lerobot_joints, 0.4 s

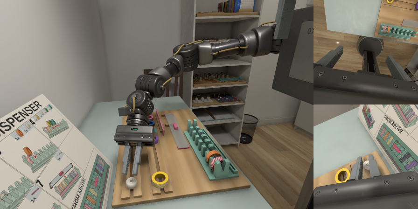R joints 82 11 -105 62 -19 22 -106, 668 74 69, 15 81 -57, 98 -18 0, 16. L joints 157 25 -117 123 -60 53 -172, 365 174 391, 0 0 -100, 0 -100 0, 110. Torso joints 706. Camera 607 422 389, -4 -93 -37, -100 6 -4
{"right_j1.pos": 81.6, "right_j2.pos": 10.6, "right_j3.pos": -104.8, "right_j4.pos": 62.4, "right_j5.pos": -19.5, "right_j6.pos": 21.6, "right_j7.pos": -105.8, "right_grip.pos": 15, "left_j1.pos": 157.1, "left_j2.pos": 25.3, "left_j3.pos": -116.6, "left_j4.pos": 122.9, "left_j5.pos": -59.9, "left_j6.pos": 52.7, "left_j7.pos": -172.2, "left_grip.pos": 100, "t1.pos": 706.1}

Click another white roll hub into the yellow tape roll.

{"right_j1.pos": 79.7, "right_j2.pos": 9.7, "right_j3.pos": -105.4, "right_j4.pos": 60.3, "right_j5.pos": -18.3, "right_j6.pos": 22.1, "right_j7.pos": -107.0, "right_grip.pos": 15, "left_j1.pos": 157.1, "left_j2.pos": 25.3, "left_j3.pos": -116.6, "left_j4.pos": 122.9, "left_j5.pos": -59.9, "left_j6.pos": 52.7, "left_j7.pos": -172.2, "left_grip.pos": 100, "t1.pos": 706.2}
